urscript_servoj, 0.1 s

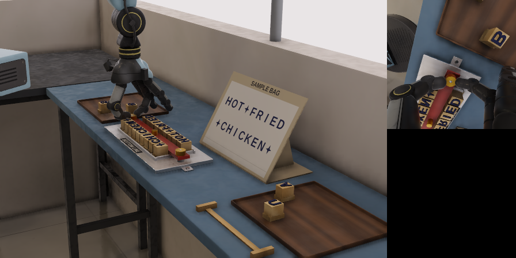R joints 2 41 -12 126 31 15 -29, 561 -108 33, 1 -1 -100, 98 -20 1, 17, tips 0 -23 157, 30 115 165, 0 18 159, -30 120 161. Torso joints 556. Camera -700 -1039 535, 82 47 -33, 50 -87 0
servoj([0.0307, 0.7190, -0.2072, 2.1961, 0.5460, 0.2591, -0.5144])
rq_move(226)
set_thumb([0.000, -0.023, 0.157])
set_index([0.030, 0.115, 0.165])
set_middle([0.000, 0.018, 0.159])
set_ring([-0.030, 0.120, 0.161])
set_torso([0.556])

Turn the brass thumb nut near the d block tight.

servoj([0.0125, 0.7222, -0.2271, 2.1952, 0.5845, 0.2656, -0.4497])
rq_move(251)
set_thumb([0.000, -0.007, 0.149])
set_index([0.030, 0.110, 0.168])
set_middle([0.000, -0.006, 0.145])
set_ring([-0.030, 0.111, 0.167])
